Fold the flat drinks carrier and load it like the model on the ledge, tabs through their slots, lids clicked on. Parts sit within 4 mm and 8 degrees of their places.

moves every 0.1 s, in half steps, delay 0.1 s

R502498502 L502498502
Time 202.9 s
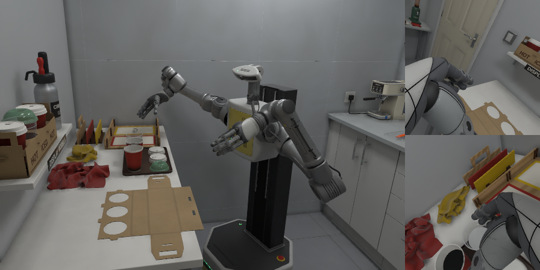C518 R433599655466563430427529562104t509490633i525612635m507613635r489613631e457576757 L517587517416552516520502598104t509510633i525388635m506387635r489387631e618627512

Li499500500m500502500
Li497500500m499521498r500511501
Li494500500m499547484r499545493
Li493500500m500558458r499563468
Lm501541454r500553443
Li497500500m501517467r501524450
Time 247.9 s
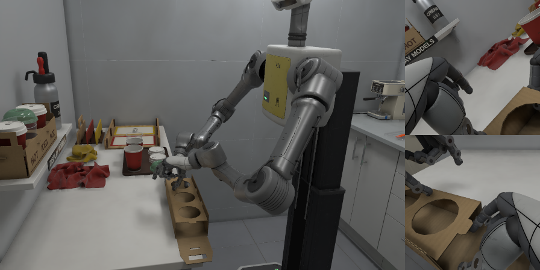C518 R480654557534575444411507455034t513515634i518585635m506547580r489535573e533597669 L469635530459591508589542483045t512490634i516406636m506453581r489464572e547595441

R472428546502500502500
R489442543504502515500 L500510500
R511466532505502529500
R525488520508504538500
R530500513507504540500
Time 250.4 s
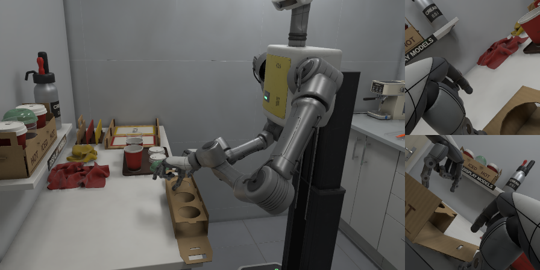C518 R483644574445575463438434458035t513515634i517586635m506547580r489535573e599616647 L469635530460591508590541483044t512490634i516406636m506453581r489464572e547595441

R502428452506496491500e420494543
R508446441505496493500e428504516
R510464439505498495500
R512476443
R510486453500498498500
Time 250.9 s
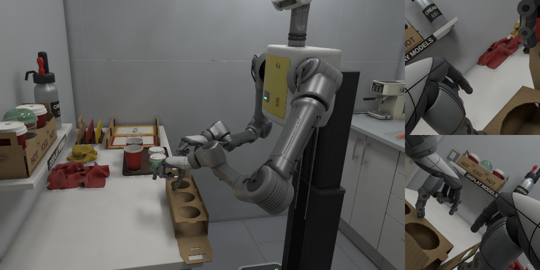C518 R483628562451580466434441454035t513515634i517586635m506547580r489535573e581616655 L468635530460591508590541483045t512490634i516406636m506453581r489464572e547595441

R508492465
R505494493
R508496522
R527494535
R545492532
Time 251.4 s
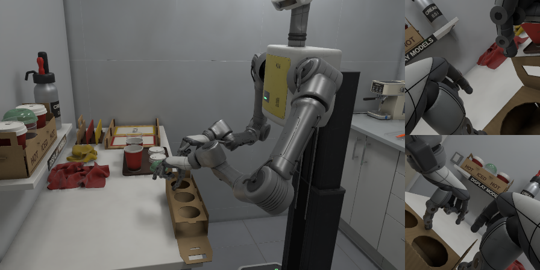C518 R485625557452581466434441453035t513515634i517586635m506547580r489535573e580617651 L468635530460591508590541483044t512490634i516406636m506453581r489464572e547595441

R549490522
R540492515
R523496508
hold
hold
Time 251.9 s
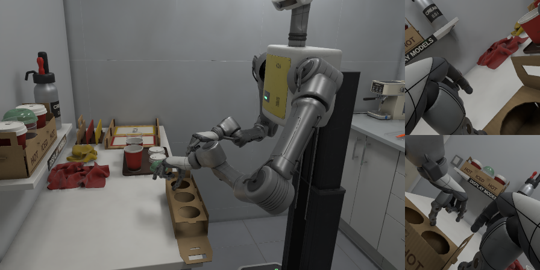C518 R495624562452581466434441453035t513515634i517586635m506547580r489535573e591614656 L469635530460591508590541483044t512489634i516406636m506453581r489464572e547595441

hold
hold
hold
R500502500
hold
hold
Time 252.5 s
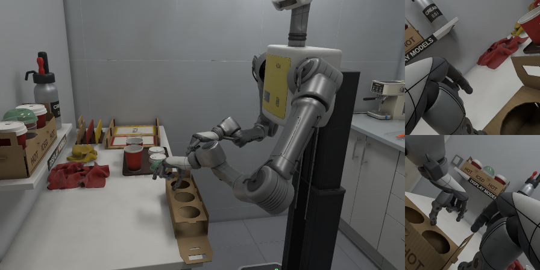C518 R495624562452581466434441453035t513515634i517586635m506547580r489535573e591614656 L468635530460591508590541483044t512490634i516406636m506453581r489464572e547595441

hold
R502496486502502498500 L504480501
R505494470503502496500 L514452498
R506492454505502493500e470522462 L538440478501498504500e515484470
R507492446506504491500e462526451 L565450454499496504500e541480450
R504492440506504491500 L580470436499496506500e565482440
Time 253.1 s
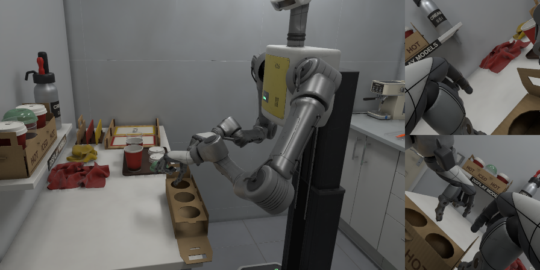C518 R495624557454583468432444453035t513515634i517586635m506547580r489535573e588617651 L471628528459591508589542484046t512492634i516406636m506453581r489464572e548593438

R496494439505502493500 L583484429501496504500e582482437
R482498440505502493500 L583492427501494504500e590478436
R471502446505502495500 L581494427499494504500e594470439
R464504451505500495500 L578502424499494504500e599460442
R461506457 L574510421499494506500e601452444
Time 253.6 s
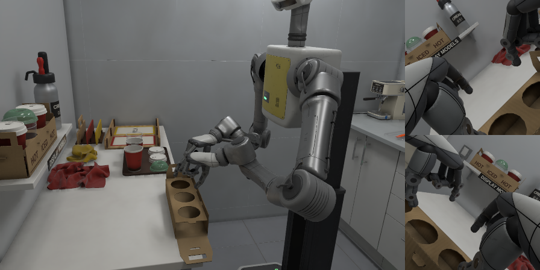C518 R492623542459587474427451452035t513515634i517586635m506547580r489535573e576623635 L492623510455589506588546488046t512492634i516406636m506453581r489464572e568588422

R458506458501500496500 L565524418501494508500e598446450
R459506456501500496500e429502466 L553536414501494508500
R457504456503500496500e415496475 L539548411501494508500
R456506458503500496500e412490483 L531556412500494510500
R459512465503500496500e421488487 L527558413500494510500
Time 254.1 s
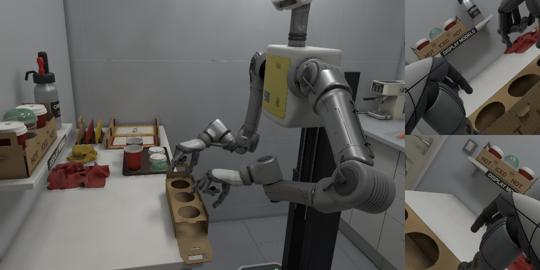C518 R481625530463590476425455451035t513515634i517586635m506547580r489535573e559624625 L507630488448586504585552493046t512492634i516406636m506453581r489464572e592574410

R466520472e445490487 L527558415500494510500
R475528482 L524562419500494510500
R479534490 L517566426500494510500
R486534498 L498574449500494510500
R492530501 L476574472501496508500
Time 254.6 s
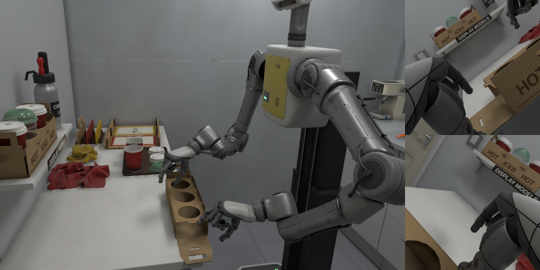C518 R472631522464591477424458450035t513515634i517586635m506547580r489535573e548622621 L512646465440580502580560498046t512492634i516406636m506453581r489464572e602569408

R495524503 L460550487
R499516504 L457514493e468516507
R501512504500500498500 L472478495e481486491
L491452494498500498500
L497428495499500496500
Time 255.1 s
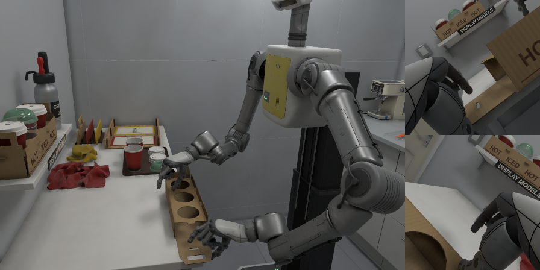C518 R471636522465591477424458450031t513519633i517586635m506547580r489535573e549622621 L504655461437578501578563499046t512492634i516406636m506453581r489464572e597575411

L492414499499502492500
L486410512499502492500e494440475
L483414528499504492500
L482428548499504494500
L484444560501502494500
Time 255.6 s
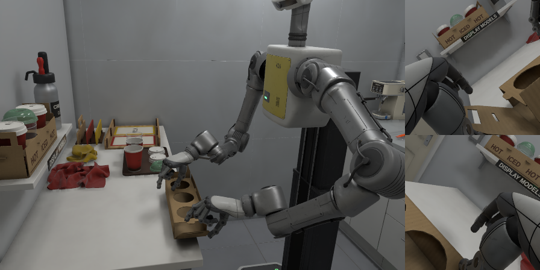C518 R471636522466591477424459450030t514520633i517586635m506547580r489535573e548622621 L502637461442581501581558498047t511493634i516406636m506453581r489464572e597561404

L485462562501500496500
L488476557e470528509
L490486549500502500500
L492490537
L502496511
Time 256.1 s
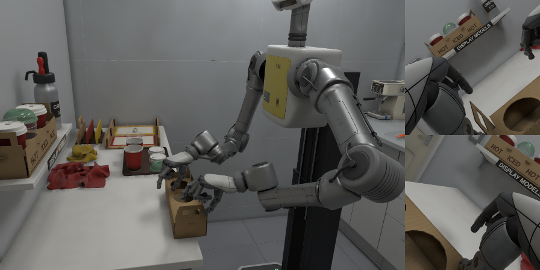C518 R471636522466591477424459450030t514520633i517586635m506547580r489535573e548623621 L498626476446584503584555496047t511493634i516406636m506453581r489464572e591566406

L516496487
L538494482
L554490491
L555490499
L542490503
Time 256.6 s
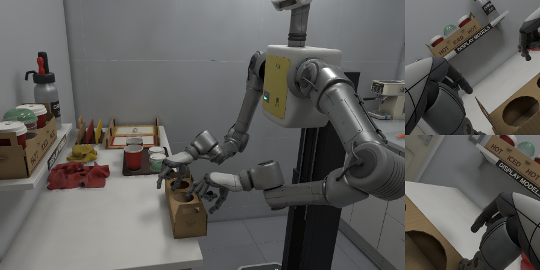C518 R471636522466591477424459450030t514520633i517586635m506547580r489535573e548623621 L504624475445584503584555496047t512492634i516406636m506453581r489464572e596563405

L524494504
hold
hold
hold
R502488502t499491501i500503500r500506500 L498510526503500496500e485522508
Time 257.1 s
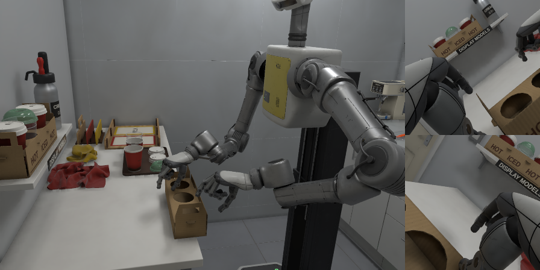C518 R471636522466591477424459450030t514520633i517586635m506547580r489535573e548623621 L510623475445584503584555496047t512492634i516406636m506453581r489464572e599561404

R504466503t498486501i500507500 L497520552507500495500e477550518
R503440505t498485500i500510500r500505501 L496528574510500491500e473572530
R503428509t498489500i499511500r500504499 L498532585512500490500e471582540
R500422512t499491500i500511500 L493532592512500492500e468588547
R493422517498502500500t499492500i500510500 L489534591509502493500e463586553
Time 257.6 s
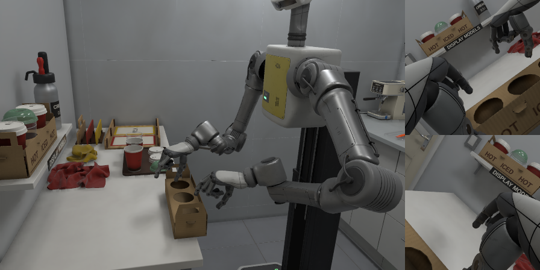C518 R471624523465591477424458450054t511502634i516598636m506547580r489543572e545622621 L509630491451587509587549500047t512492634i516406636m506453581r489464572e594575410

R485426528496502497500t498491499i500510499 L479534590505502495500e457582560
R477438539495504493500t499491499i500509499 L471532586e452578565
R469454554491506490500 L465530587e450572571
R465472565488508488500 L464528581e452562567
R463486573486510485500 L458520556502500500500e455538549
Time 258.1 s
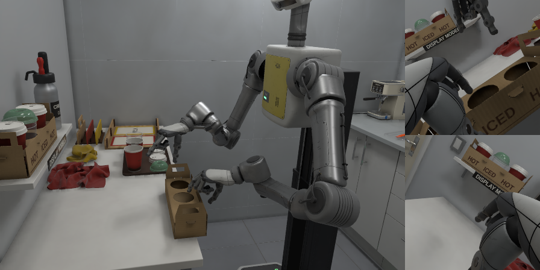C518 R466609531468591474421460454073t509490633i516612634m506547580r489544571e537619623 L503638512453588513588547501047t512492634i516406636m506453581r489464572e583596426

R463494573486510485500 L453510527e457516525
R462498571486510485500 L449504503e460500509
R462498571486510485500 L448500493
R463498573486510485500 L447498487
R463500575487510484500 L449496489
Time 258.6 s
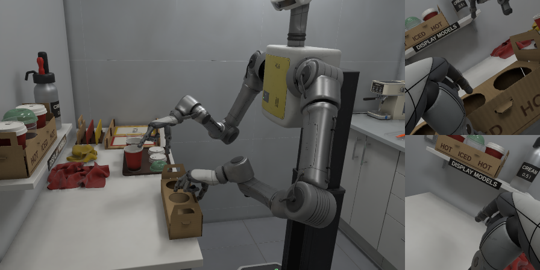C518 R455608550479591464412467467074t509490633i516612634m506547580r489544571e536616635 L488642519453587513588547502047t512492634i516406636m506453581r489464572e573601434

R463500575489512484500 L455496490e467488501
R463498573488512486500 L467496492
R464498571486510485500 L497488493
R464500571486510485500 L532480489
R464502571488510486500 L558472467502504498500e540470454
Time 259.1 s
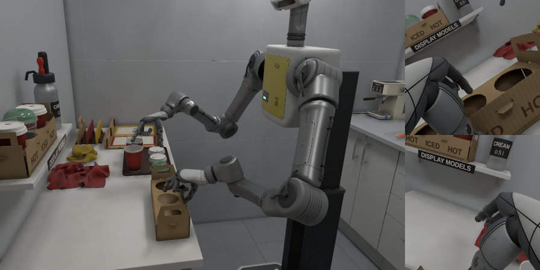C518 R445608569489588454405477479074t509490633i516612634m506547580r489544571e536612646 L481640516453587513588547502047t512492634i516406636m506453581r489464572e567598433

R466504571488510486500 L565472438507508497500e555440426
R464506571488510486500 L557478412511512496500e568414410
R464510571488510488500 L548484397513516494500e574394409
R464514569490508488500 L541488389514518492500e576388422
R464516569490508488500 L539486391513518494500e581394439
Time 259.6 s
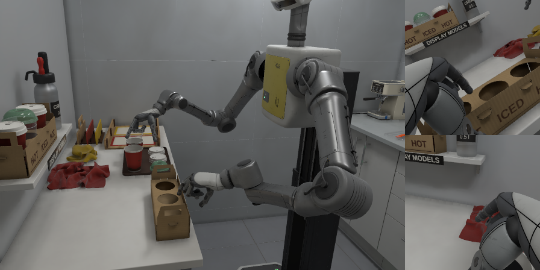C518 R436610587496583445401488489074t509490633i516612634m506547580r489544571e535608656 L495634497459588524590544496047t512492634i516406636m506453581r489464572e582582415

R466518567490508488500 L538488397513516494500e586416460
R469520566491508490500 L534488404513516494500e598450482
R475516553495506493500 L529492424511514496500e615512517
R484510534497504495500 L522498441507510495500e623572553
R490506525496504497500 L522502445505506495500e610592571
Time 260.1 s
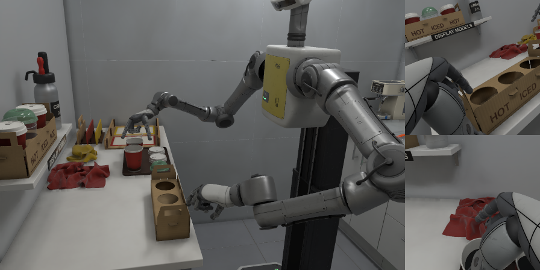C518 R428615603500579439400496495074t509490633i516612634m506547580r489544571e534603662 L504632474467586538591540488047t512492634i516406636m506453581r489464572e607565407

R490508525496504497500 L519496450505504497500e577570562
R490508525497502495500 L516492454504506499500e546540542
R487508526497502495500 L516494454507506497500
R488508524 L516496454507506497500
R493504515498502498500 L511496471
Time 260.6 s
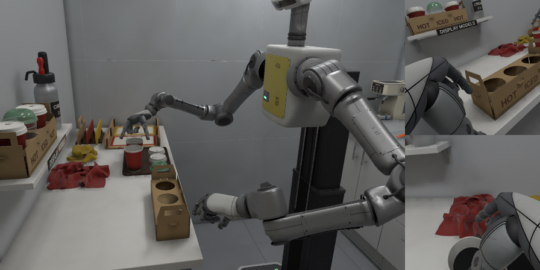C518 R424617609501577436400500498074t509490633i516612634m506547580r489544571e533601663 L509631461473585545592537485047t512492634i516406636m506453581r489464572e627580420

L506496491
hold
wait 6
L502498502
hold
Ri502500500m500500507r500499502
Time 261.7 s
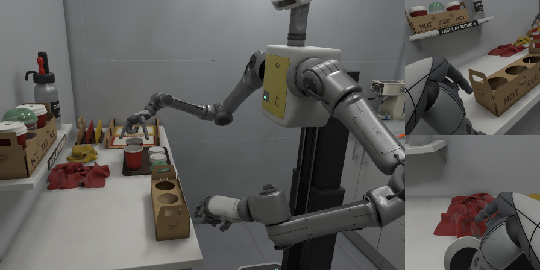C518 R424617610501577436400500498074t509490633i516612634m506547580r489544571e532601664 L509630459473585545592537484047t512492634i516406636m506453581r489464572e628580421

Ri505500500m499506527r499499519
Ri507500500m499533548r498517547
Ri506501501m499558546r498551556
Rm500557526r500567538
Rm502532505r501546513
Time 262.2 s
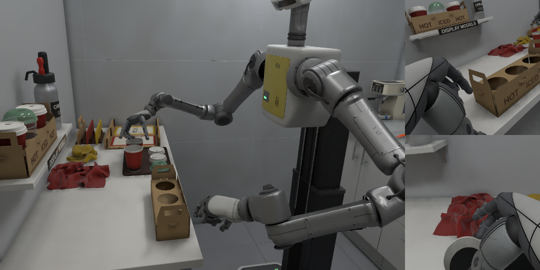C518 R424617610501577436400500498095t509490633i524612634m505589634r487574628e532601664 L509630459473585545592537484047t512492634i516406636m506453581r489464572e628580421

Rm501514499r502521499
Rm501505500r501510498
Rr500507499
R502504498
R503522492
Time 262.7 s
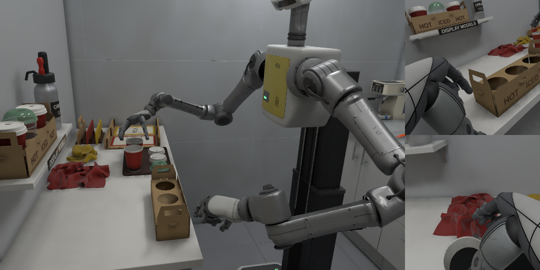C518 R424617610501577436400500498104t509490633i525613634m506613635r489613631e532601664 L509630459473585545592537484047t512492634i516406636m506453581r489464572e628580421

R502542486
R503552484 L502498500
R503552484
R502544486
R502532490
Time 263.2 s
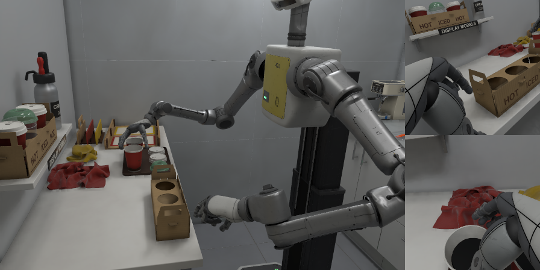C518 R424629606502576436400501498104t509490633i525613634m506613635r489613631e534604660 L509630459473585545592537484047t512492634i516406636m506453581r489464572e628580421

R503514496
hold
hold
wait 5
Rt501505501i500494501m500498500r500498500
Rt501508501i500491501m500494500r500494500
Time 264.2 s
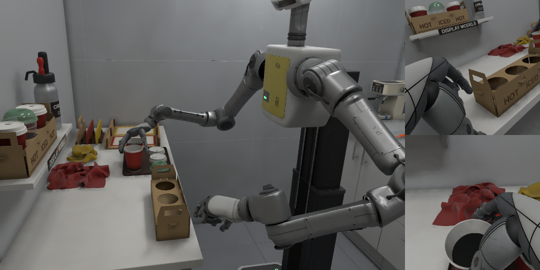C518 R424632605501577436400500498104t509490633i525612635m506612635r489613631e534606658 L509630459473585546592537484047t512492634i516406636m506453581r489464572e628580421

Rt502510501i500489501m500491500r500491500
Rt502510500i500490500m500490500r500490500
Rt502510500i500490500m500489500r500490500
Rt502509500i500502500m500489500r500489500
Rt500501500i501500500m500501500r500495500
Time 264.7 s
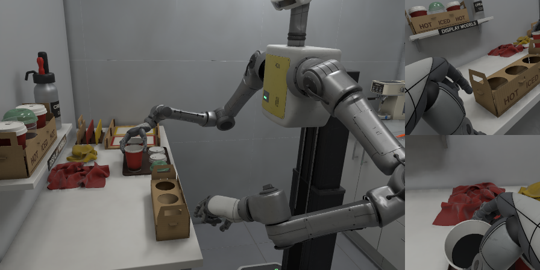C518 R424632605501577436400500498080t511503634i525598635m506600635r489601631e534606658 L509630459473585546592537484047t512492634i516406636m506453581r489464572e628580421

Rt500505501i500496501m500502500
Rt500509501i500493501m500500499
Rt500510500i499494500
R502492500t500510500i499493500m500498500r500499500
R502474500t500509500
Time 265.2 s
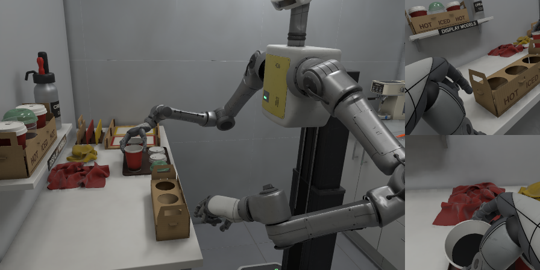C518 R424632605501577436400501498077t511506634i525599636m506599635r489596631e534606658 L509630459473585546592537484047t512492634i516406636m506453581r489464572e628580421

R502448502t500510499i500492500m500496500r500498500
R502422502502500502500t499510500
R502406502504500501500t499510500i500492500r500498500
R502396502504498501500t499511500
R505398497t499511499
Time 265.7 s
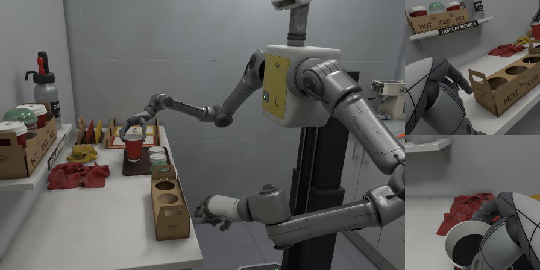C518 R424615605501578437400500499074t511507634i525596635m506598635r489593631e532602661 L509630459473585546592537484047t512492634i516406636m506453581r489464572e628580421

R512406480502496500500t499510499
R521420459502496498500t499510499
R534448431502494498500t499510500
R546476410500494500500t498510500
R551492401498494500500t498510500
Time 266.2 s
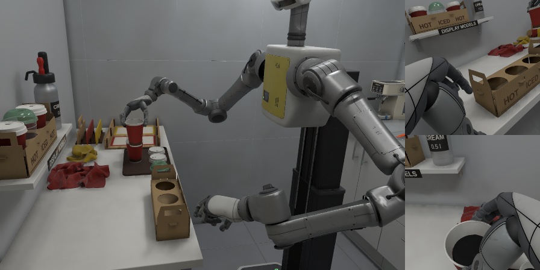C518 R429597594503579439400501495073t512507634i525596635m506597635r489593631e525597663 L509630459473585545592537484047t512492634i516406636m506453581r489464572e628580421

R551496403498494500500t499512500i500491500m500495500r500497500
R551496405t499512499
R551498405500496500500t498512499r500497500
R551498403500494500500t498513499r500499500
R551498403498494500500t498513500m500497500
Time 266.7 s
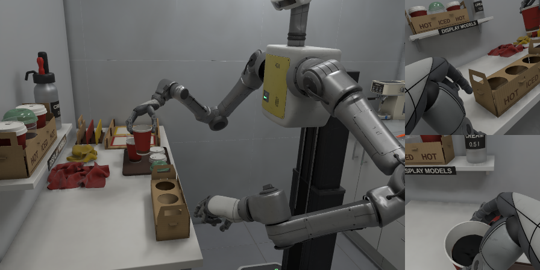C518 R442596569506579439400500491072t512507634i525595635m506596635r489592631e524604651 L509630459473585545592537484047t512492634i516406636m506453581r489464572e628580421

R551496405498494500500t498513500r500499500
R551496405500494500500t498513500
R551498405500494500500t498512499
R551498405498494500500t498512499
R551498405t498512499
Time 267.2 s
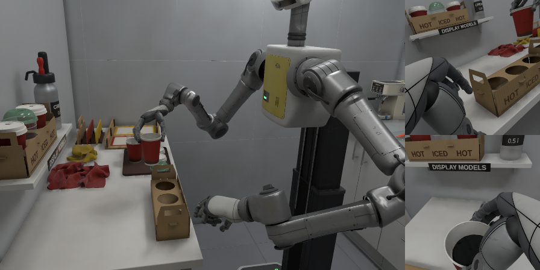C518 R455596543509579439401500487072t512508634i525595635m506596635r489592631e522609634 L509630458473585545592537484047t512492634i516406636m506453581r489464572e628580421

R551498405500496500500t497512499
R551498405500494500500t497512499
R551496405t497512500e481494446
R550498407498496500500t497512500e468484460
R548506409500496500500t497512500e463478467
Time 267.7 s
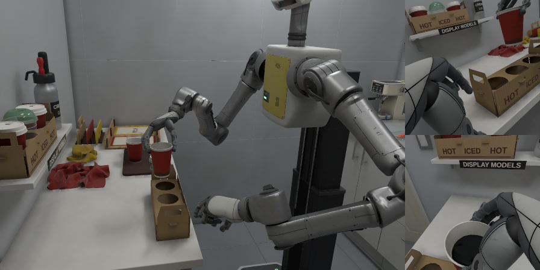C518 R468596517511579440401500483072t512508634i525595635m506596635r489592631e521611616 L509630458473585546592537484047t512492634i516406636m506453581r489464572e628580421

R542522410500496500500t497512499e463476469
R533538412498496500500t497512499e459472477
R526554419498498500500t497512499e467476478
R518560430t496512499e473478477
R513552449t496512499e490490478
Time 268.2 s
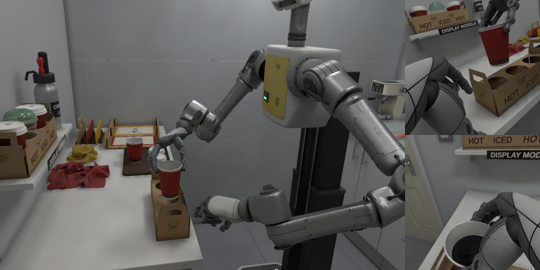C518 R477606493512579440402500481072t512508634i525595635m506596635r489592631e511605609 L509630458473585546592537484047t512492634i516406636m506453581r489464572e628580421

R507534469t496512499e501500480
R506514487t496512499
Rt496512499
R501498504t496512499
Rt496512499 L502498502500502500500
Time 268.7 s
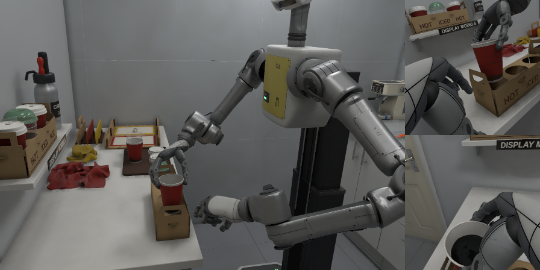C518 R478613486512579440402500480072t512508634i525595635m506596635r489592631e511604605 L509630458473585546592537484047t512492634i516406636m506453581r489464572e628580421

Rt496512499
Rt495512499
Rt495512499
Rt495512499
R501496504t495512499
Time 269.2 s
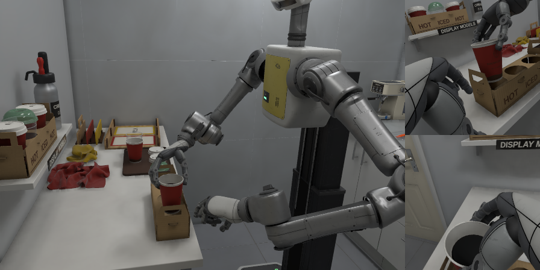C518 R478613486512579440402500480072t512508634i525595635m506596635r489592631e511605605 L509630458474585546591537484047t512492634i516406636m506453581r489464572e628580421

Rt495512499
R501496504t495512499
Rt495512499
Rt495512499
Rt495512499
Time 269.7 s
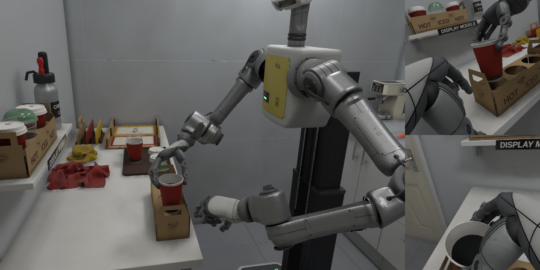C518 R478613487512579440402500480072t512508634i525595635m506596635r489592631e511605605 L509630458474585546591537484047t512492634i516406636m506453581r489464572e628580421

R501506504498500498500t494512499
R501522506495500491500t494512499
R501540506t494512499r501499500
R501554506499500496500t494512499
R503558505t494512499e519514507
